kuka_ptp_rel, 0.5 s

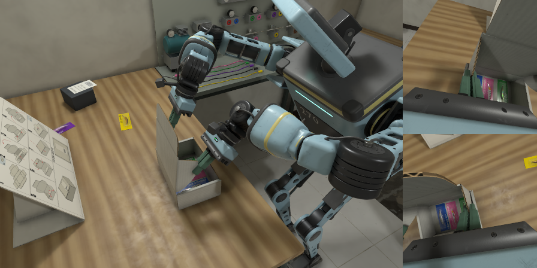R joints 140 35 -97 97 82 -81 67, 615 -168 986, 43 -3 -90, -7 -100 -1, 2. L joints 138 18 -102 104 55 -78 93, 612 33 965, 74 1 -67, 1 -100 0, 2. Torso joints 336. Base. Camera 828 542 1550, -32 -70 -63, -91 42 -1

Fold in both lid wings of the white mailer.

R: PTP_REL {A1 -2.88, A2 5.27, A3 -7.41, A4 24.84, A5 -34.08, A6 1.47, A7 28.08}
R: GRIP(0.0)
L: PTP_REL {A1 -4.92, A2 -3.92, A3 -12.34, A4 11.27, A5 -32.39, A6 -12.73, A7 24.45}
L: GRIP(0.0)
SET_torso({t1 3.2})
